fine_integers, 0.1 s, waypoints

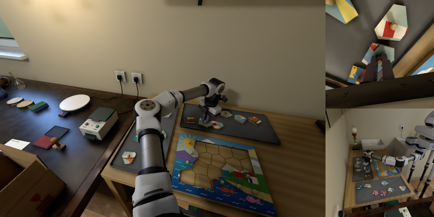R 832 -133 40, 0 0 -100, -74 -67 0, 11. Base. Camera 255 15 561, 77 14 -62, 18 -98 0
83212,-13266,3976,-28708,12723,-29,1106,0,0,0

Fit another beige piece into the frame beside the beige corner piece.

78380,-12298,7655,-25537,18262,-75,5,16,13,-2
